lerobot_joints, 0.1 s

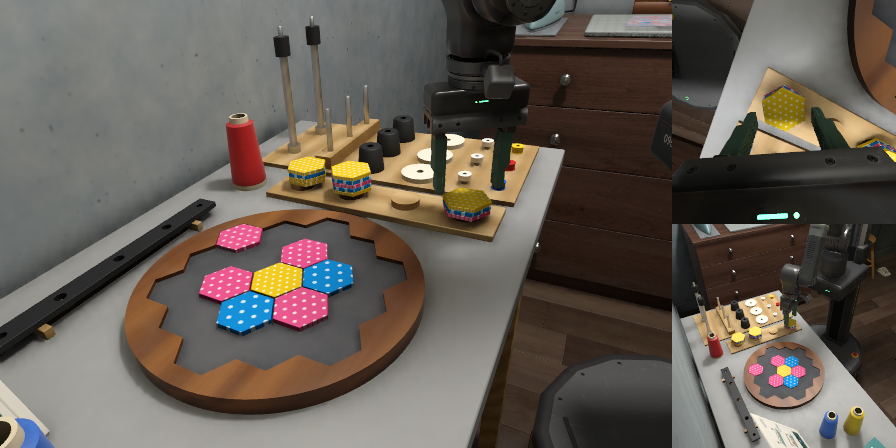R joints -16 45 106 1 29 95, 463 46 64, 0 0 -100, 98 18 0, 64. Torso joints 508. Camera 556 608 334, 12 -85 -51, -99 -10 -7
{"j1.pos": -15.6, "j2.pos": 45.0, "j3.pos": 106.0, "j4.pos": 0.5, "j5.pos": 29.0, "j6.pos": 94.7, "grip.pos": 58, "t1.pos": 507.9}

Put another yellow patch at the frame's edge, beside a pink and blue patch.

{"j1.pos": -15.6, "j2.pos": 45.4, "j3.pos": 105.8, "j4.pos": 0.5, "j5.pos": 28.7, "j6.pos": 94.7, "grip.pos": 58, "t1.pos": 507.8}
